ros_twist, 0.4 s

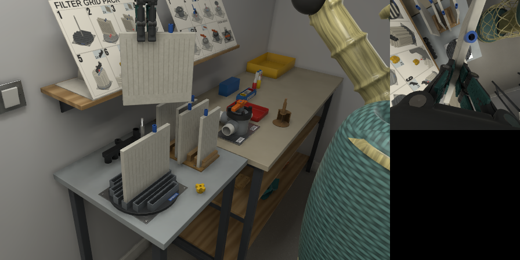R 683 248 531, 1 0 -100, -92 38 -1, 13. Camera -89 699 734, 66 -56 -49, -62 -78 6

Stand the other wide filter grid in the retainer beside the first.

twist: {linear: {x: -0.046, y: 0.154, z: -0.045}, angular: {x: -0.01, y: -0.01, z: 1.55}}
gripper: {position: 0.000}
